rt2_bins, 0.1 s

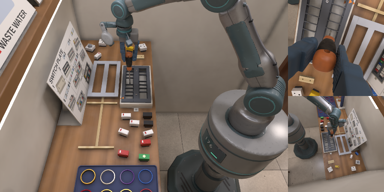R 392 -482 1064, 1 3 -100, 92 -39 0, 31. Base. Camera 666 271 1731, -29 -58 -76, -91 42 4

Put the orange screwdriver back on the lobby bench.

0 131 134 127 137 124 128 254 128 128 128
